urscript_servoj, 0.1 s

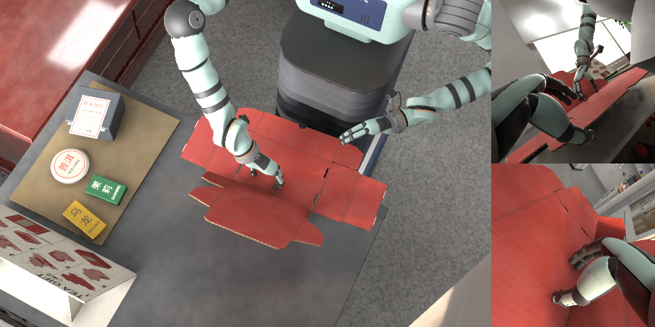R joints 101 34 -125 89 -15 16 89, 470 -23 816, 7 0 -100, -3 100 -1, 48, tips 13 9 105, 18 70 106, 3 70 105. L joints -24 45 -33 128 28 10 -3, 272 124 825, 48 -58 -66, -63 29 -72, 53, tips 12 -6 105, 18 -72 105, 3 -72 105. Torso joints 245. Base. Camera 1112 246 2420, -37 -19 -91, -45 89 0
servoj([1.7706, 0.5969, -2.1758, 1.5512, -0.2667, 0.2824, 1.5471]) # right
rq_move(102) # right
set_thumb([0.013, 0.009, 0.105]) # right
set_index([0.018, 0.070, 0.106]) # right
set_middle([0.003, 0.070, 0.105]) # right
servoj([-0.4114, 0.7875, -0.5720, 2.2332, 0.4875, 0.1788, -0.0506]) # left
rq_move(86) # left
set_thumb([0.012, -0.006, 0.105]) # left
set_index([0.018, -0.072, 0.105]) # left
set_middle([0.003, -0.072, 0.105]) # left
set_torso([0.245])
set_base([0.000, 0.000, 0.0000])

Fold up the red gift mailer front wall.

servoj([1.7691, 0.5815, -2.1874, 1.5414, -0.2663, 0.2761, 1.5537]) # right
set_index([0.018, 0.071, 0.106]) # right
set_middle([0.003, 0.070, 0.104]) # right
servoj([-0.3339, 0.6773, -0.6458, 2.1413, 0.3693, 0.2227, -0.1583]) # left
set_base([0.000, 0.000, 0.0004])
